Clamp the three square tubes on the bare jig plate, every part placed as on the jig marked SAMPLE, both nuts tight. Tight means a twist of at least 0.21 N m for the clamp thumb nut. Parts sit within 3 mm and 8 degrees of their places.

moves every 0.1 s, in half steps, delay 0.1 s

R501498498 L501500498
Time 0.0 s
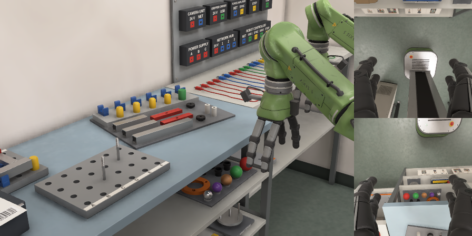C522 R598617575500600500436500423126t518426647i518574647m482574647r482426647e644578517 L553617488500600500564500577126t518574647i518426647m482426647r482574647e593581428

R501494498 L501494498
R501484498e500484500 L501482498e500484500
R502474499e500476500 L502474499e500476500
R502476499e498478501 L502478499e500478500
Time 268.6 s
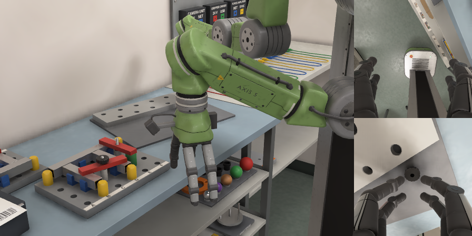C522 R509639643503598481599500514035t518474647i518525647m482525647r482475647e538569584 L505613452500600500473500596126t518574647i518426647m482426647r482574647e577576450

R501508498t500499500
R502514499
R502516499
R502516499
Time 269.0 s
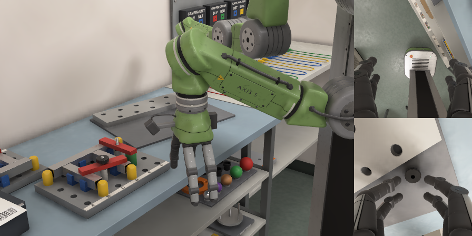C522 R509642643503598481599500514041t518472647i518528647m482528647r482472647e538571585 L505613452500600500473500596126t518574647i518426647m482426647r482574647e577576450

R501514498
R501508498
hold
hold
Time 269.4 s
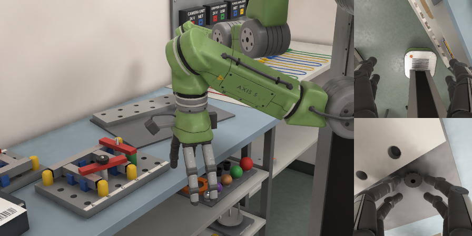C522 R509644643503598481599500514041t518472647i518528647m482528647r482471647e538572585 L505613452500600500473500596126t518574647i518426647m482426647r482574647e577575450

Rt500503500i500497500m500496500r500503500
Rt500505500i500495500m500494500r500506500
Rt500505500
Rt500505500i500495500m500494500r500506500
Rt500505500i500495500r500505500
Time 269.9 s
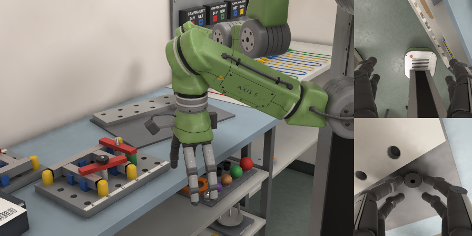C522 R509644643503598481599500514033t518476647i518525647m482523647r482477647e538572585 L505613452500600500473500596126t518574647i518426647m482426647r482574647e577576450

Ri500495500m500497500
Rt500505498i500492497m500492497r500508497
Rt500514494i500478491m500479491r500520491
R502498499t500520491i500470487m500472487r500527487
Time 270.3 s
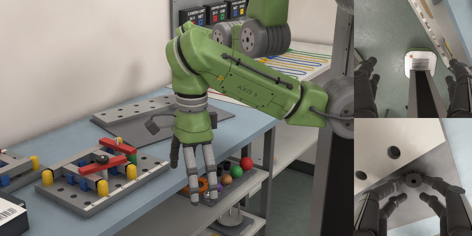C522 R509644643503598481599500514027t518480647i518523646m482517646r482484645e538572585 L505613452500600500473500596126t518574647i518426647m482426647r482574647e577576450

R500484500t500516494i500477492m500484493r500515494
R498470499t500510497i500486496m500500501r500500501e498482501
R490458492t500506498i500491498m500505503r500495503
R480452487t500505499i500492499m500506503r500495503
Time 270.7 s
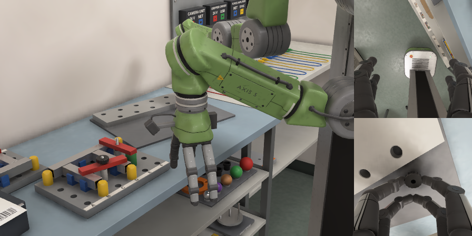C522 R508640643503598481599500514026t518480646i518522646m482506642r482493642e538569584 L505613452500600500473500596126t518574647i518426647m482426647r482574647e578575450

R461450479t500505499i500494499m500506502r500494502
R443450474t500504499
R425454467i500494498m500503501r500496501
R412460460498502501500t500504499
